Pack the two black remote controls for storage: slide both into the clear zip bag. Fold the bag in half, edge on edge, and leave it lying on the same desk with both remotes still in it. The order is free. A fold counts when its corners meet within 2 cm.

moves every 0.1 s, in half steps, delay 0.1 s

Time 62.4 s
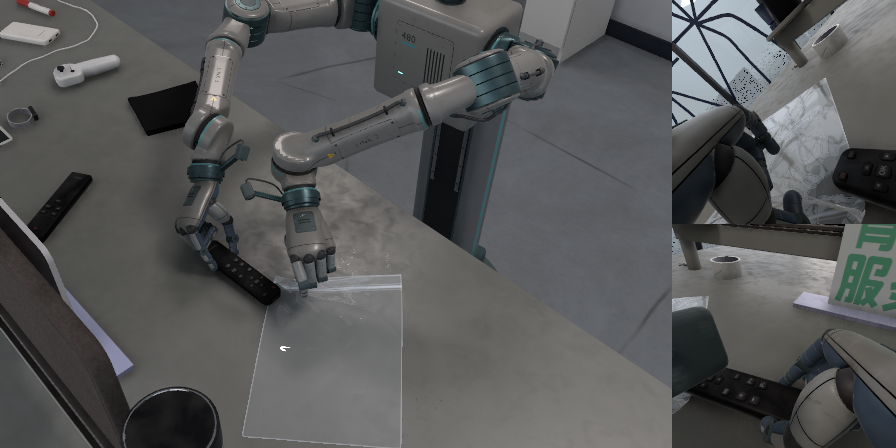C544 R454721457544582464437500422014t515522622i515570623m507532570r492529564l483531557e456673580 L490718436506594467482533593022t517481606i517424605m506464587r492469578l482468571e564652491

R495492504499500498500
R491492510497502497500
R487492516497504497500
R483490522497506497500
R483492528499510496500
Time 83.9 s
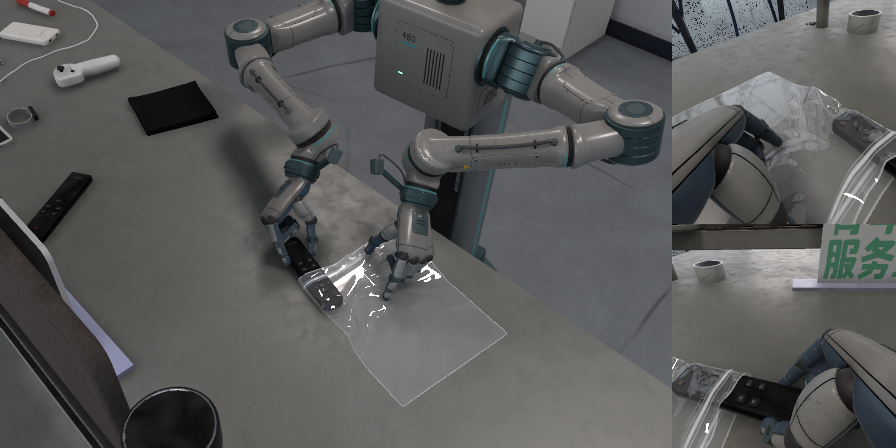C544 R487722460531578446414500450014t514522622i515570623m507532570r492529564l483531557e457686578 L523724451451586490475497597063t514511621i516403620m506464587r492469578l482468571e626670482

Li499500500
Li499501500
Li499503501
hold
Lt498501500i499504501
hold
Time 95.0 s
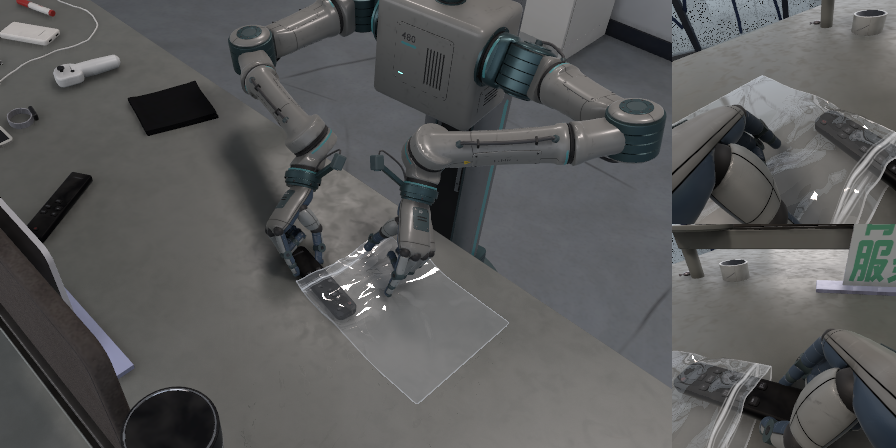C544 R491722455537578450420500440014t515522622i515570623m507532570r492529564l483531557e459688575 L523720450451586489469495595062t515510622i514403620m506464587r492469578l482468571e625668482

L499488487497480499500i501494499
L498492490497486499500
L500494494500492500500
L499498498500496500500
L500500500
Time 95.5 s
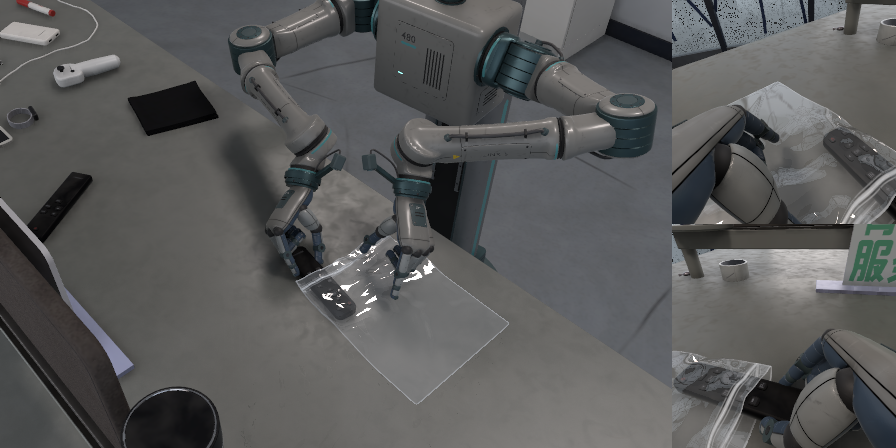C544 R491722455537578450420500440014t515522622i515570623m507532570r492529564l483531557e459688575 L523718448453586482459496591065t515510622i515397619m506464587r492469578l482468571e621665481

hold
hold
R499500498500498500500 L497504497
R497500497500496500500 L492508497
R493500494500492500500 L485512495
R491500493500490500500 L484514493499498498500
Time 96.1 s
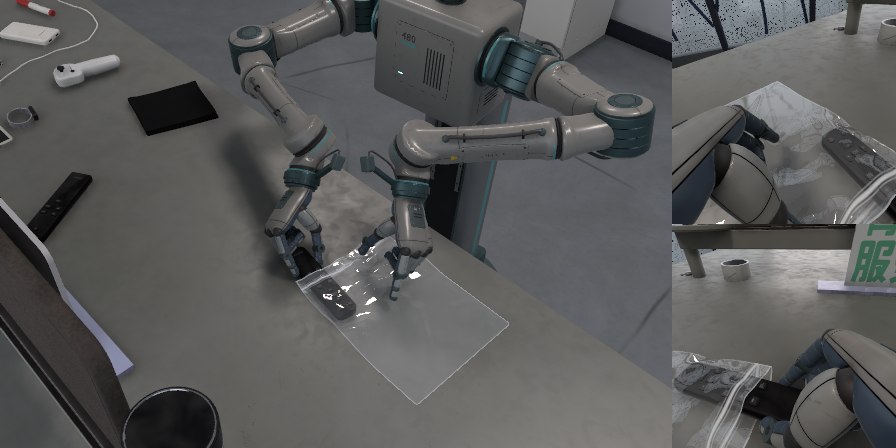C544 R491722454538578451421500439014t515522622i515570623m507532570r492529564l483531557e459688575 L522719447453586482458496591065t515510622i515397619m506464587r492469578l482468571e619665481

R491498493500490500500 L490514496
R491498493500490500500 L495514498
R493498494500492500500 L500514500
R496500495500494500500 L500514500
L500510500
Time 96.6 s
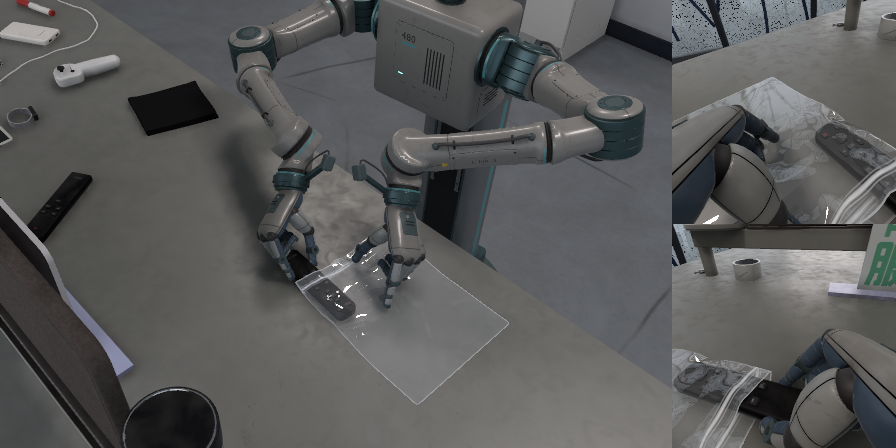C544 R489722452542578454427500432014t515522622i515570623m507532570r492529564l483531557e459688575 L520723446454587481458497590065t515510622i515397619m506464587r492469578l482468571e616666480

L500508500
hold
Lt498499500
Rt502535486
hold
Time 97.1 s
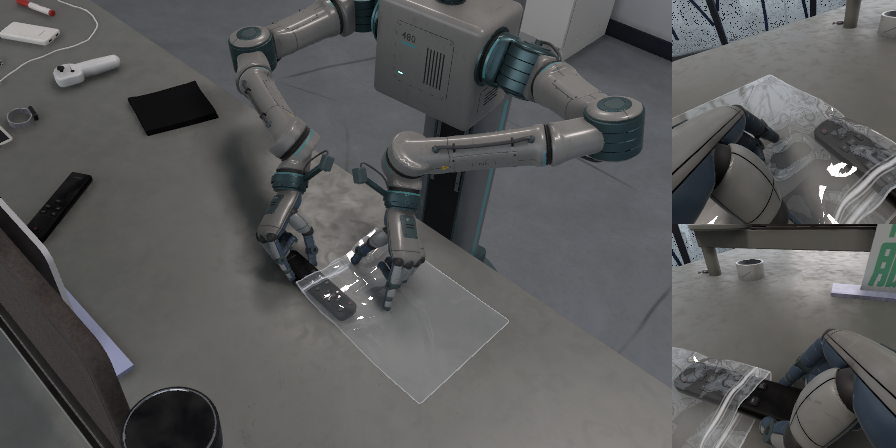C544 R489722452542578455427500431014t515522622i515570623m507532570r492529564l483531557e459688575 L520724446454587482458497591066t517511622i515397619m506464587r492469578l482468571e617666480

Lt497498500
Lt496498500
Rt503522493i504477494 Li500499500
Rt501504499i501496499r500500499 Lt496498500
Rt500498500i500502500r500500499 Lt496498500
Rt500496500i499504500r499500500
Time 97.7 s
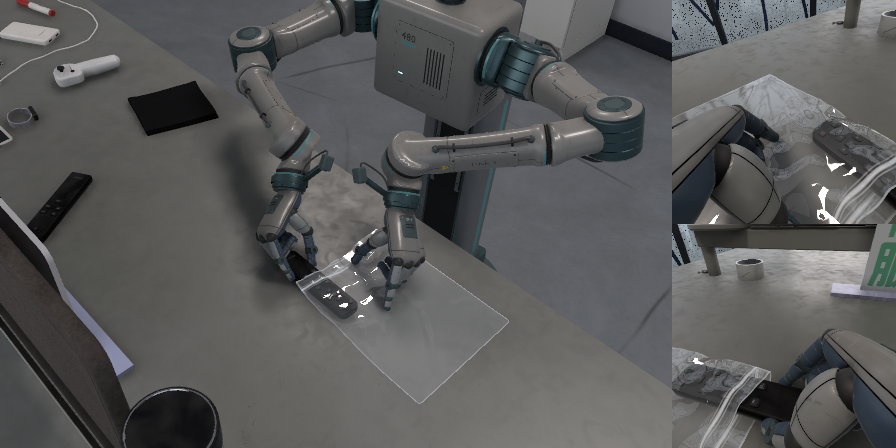C544 R488722452542578455427500432016t513521622i515571623m507532570r493529564l483531557e459688575 L519724446453587482458497591065t516510622i516396618m506464587r492469578l482468571e617666480

Rt500492499i499507500m500500503r500500502l500500502 Lt495498500
Rt501486499i500516499m500499506r499501505l500499505
Rt501490500i500512500m500502510r500501505l500500509
Rt502495500i501507500m500502509l500500506
Rm500503509r500500506l500500506 Lt495498500
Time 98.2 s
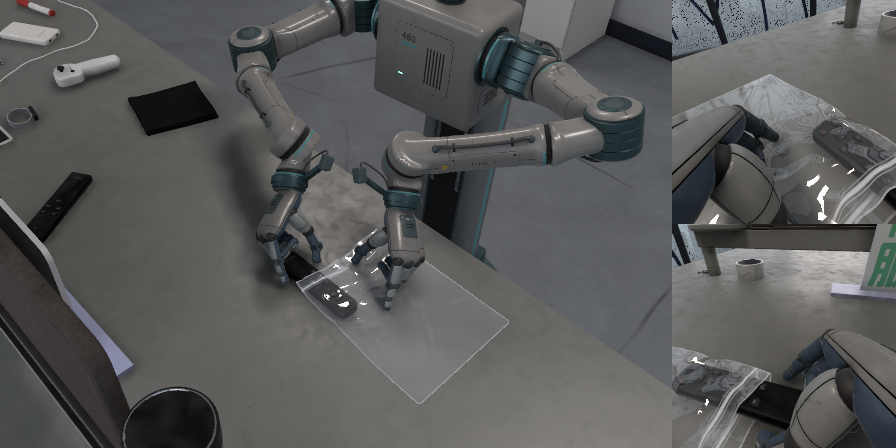C544 R489722452542578455427500432035t514508621i514585622m507532576r492530569l483530561e459688575 L519724446453587482458496591065t516510622i516396618m506464587r492469578l482468571e617666480

Rt501501500m499503507r499500506l500500505
Ri500499500 Li500501500
Rr499501503
R498502501t500490500i500510498m500501501r500501502l500501502
R495500504t500482500i501518496 Lt495499500
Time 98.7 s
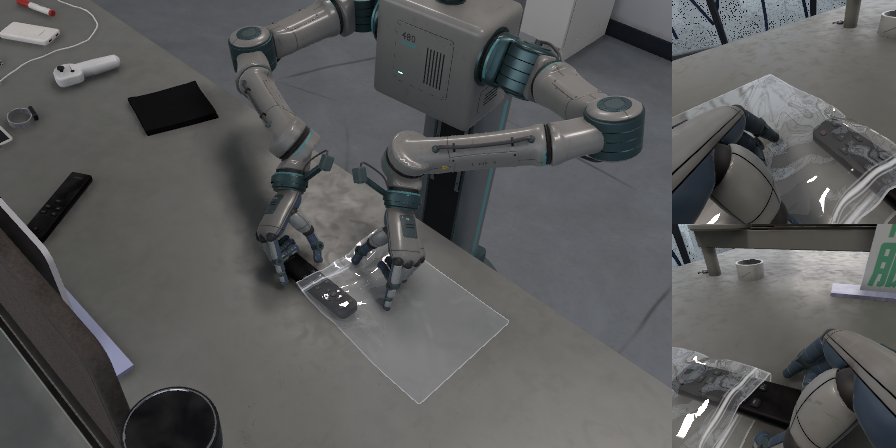C544 R488722452542578455427500432038t515508622i515586623m506536586r491530577l482530568e459688575 L519724446453587482458496590065t515510622i516397618m506464587r492469578l482468571e617666480

R491500510r500501501
R485500517t500490500i500509498l500501501
R478500521l500501501 Lt494498500
R472498528l500501501
R472498528
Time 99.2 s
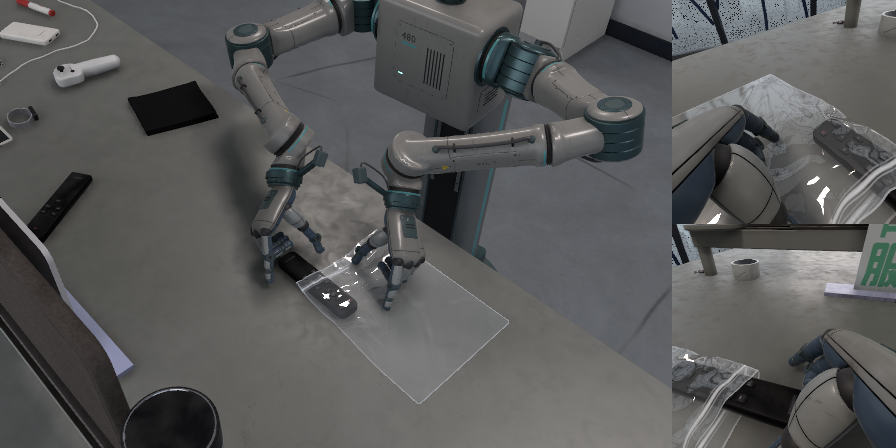C544 R484722457542578455427500432065t515490622i516603619m506536586r491531578l482532570e456688580 L519724446453587482458496590065t515510622i516397618m506464587r492469578l482468571e617666480

R469498525499500498500
R470500516497500497500e488512529
R468502506496500495500e493518520
R465504494495502493500
R466502484493502492500
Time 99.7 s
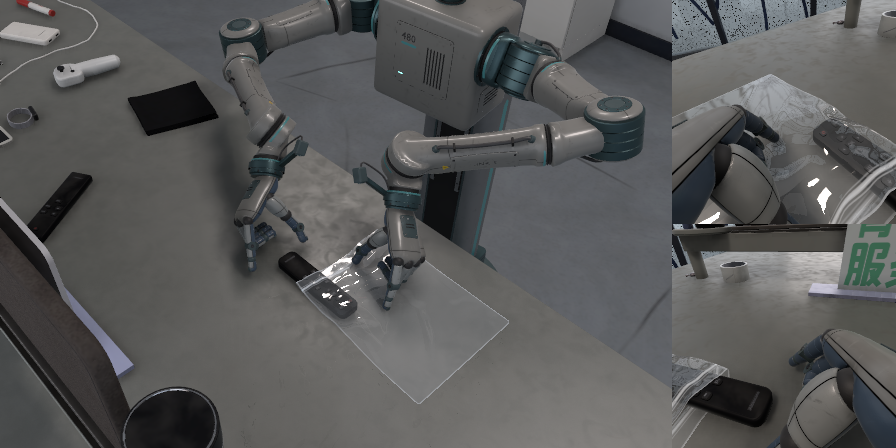C544 R476721461544576452427500432065t515490622i515603619m506536586r491532578l481532570e453690586 L519724446453587482458496590065t515510622i516397618m506464587r492469578l482468571e617666480

R465504477491502493500 Lt496498501
R471504475491502493500
R478506477493502492500
R489504477
R497502477497500497500
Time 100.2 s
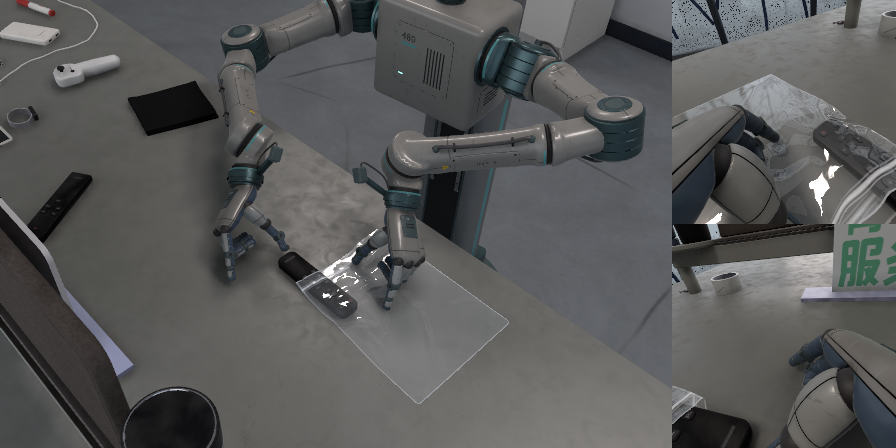C544 R469722455549569447426501433065t515490622i515603619m506536586r491532578l481532570e455693584 L520723446453587482458496590065t515510623i516397618m506464587r492469578l482468571e617666480

R507502480
R512502482 Lt496498499
R515500483
R515500483
R515500483 Lt496497500
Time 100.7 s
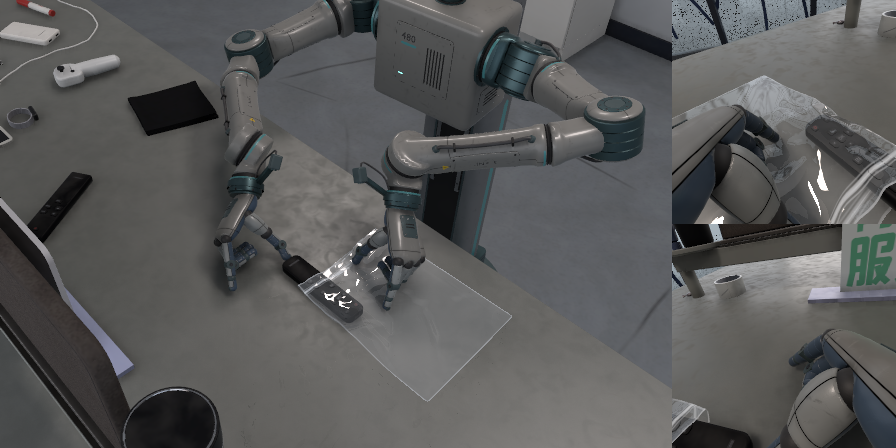C544 R471722451549568446426500433065t515490622i515603619m506536586r491532578l481532570e457693580 L519724446453587482458496590065t515510622i516397618m506464587r492469578l482468571e617666480

R513500484
R511502485 Lt497498500
R510502487
R507502491
hold
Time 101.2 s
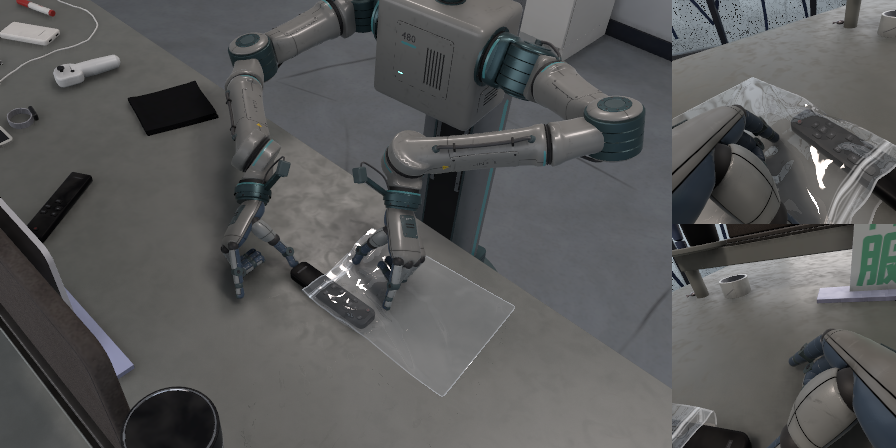C544 R475722446549568446426500433065t515490622i515603619m506536586r491532578l481532570e460693576 L519724446453587482458496590064t515509622i516397618m506464587r492469578l482468571e617666480

R501500497
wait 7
Lt497498501
hold
hold
hold
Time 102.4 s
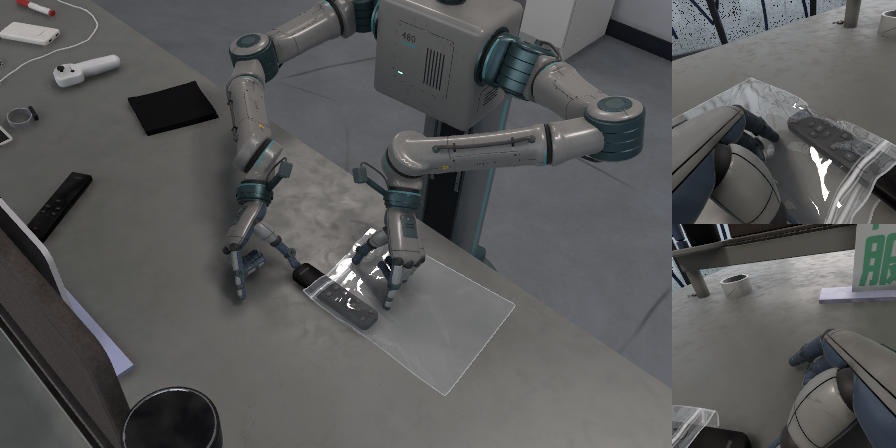C544 R475722446549568446426500433065t515490622i515603619m506536586r491532578l481532570e460693575 L520724446453587482458496590065t515510622i516397618m506464587r492469578l482468571e617666480

hold
hold
Lt497498500
hold
hold
Lt497499500
hold
hold
L500506500
hold
hold
hold
Lt497499500
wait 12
Lt497499499
hold
hold
hold
hold
hold
hold
hold
Li500499500
hold
Li500501500
Li500502500
